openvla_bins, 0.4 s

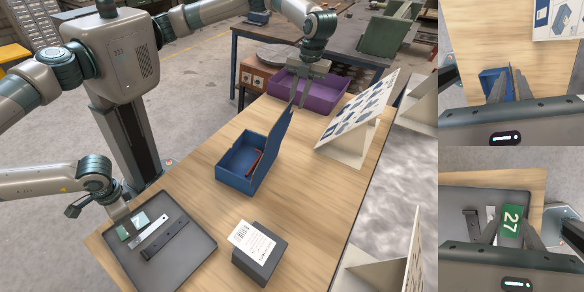R -286 249 697, 2 72 70, -65 -52 55, 55. L 279 -155 798, -1 71 71, 85 38 -37, 26. Base. Camera 694, -1 -71 -70

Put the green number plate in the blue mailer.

128 132 133 128 128 128 110 128 128 128 128 128 128 51 128 128 128
